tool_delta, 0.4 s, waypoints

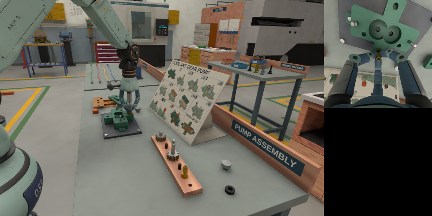R -140 336 802, -2 100 0, -14 0 99, 7, tips 0 -11 147, 12 6 146, -8 5 144. Base. Camera 409, 1 38 92, 100 -2 0

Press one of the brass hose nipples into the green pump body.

R500500501501500500513t500490500i506504500m492505501 B500500500
